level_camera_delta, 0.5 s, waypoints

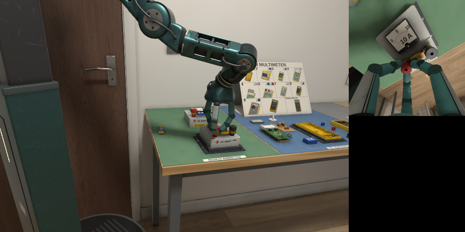R 153 267 638, 0 100 0, 60 0 -80, 22, tips 0 -21 153, 16 9 154, -17 10 153. Base. Camera 352, 1 34 94, 100 -3 0

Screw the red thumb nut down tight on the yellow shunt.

R499500500500626500482t500513494i486492491m513493492 B500500500
